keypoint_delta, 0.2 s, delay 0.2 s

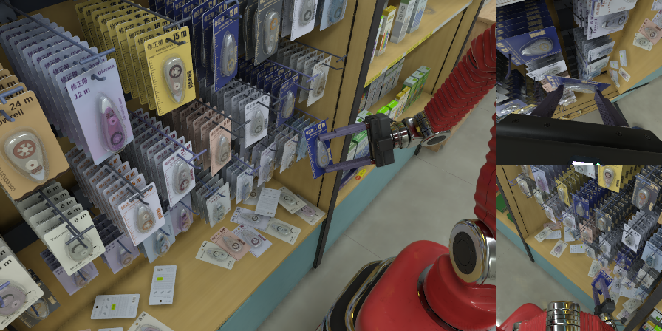R 197 662 707, -97 20 -14, 24 89 -39, 78. Camera 1188, -1 71 71, 100 1 0

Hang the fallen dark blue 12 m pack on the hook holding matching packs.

R507424532503488481492492512
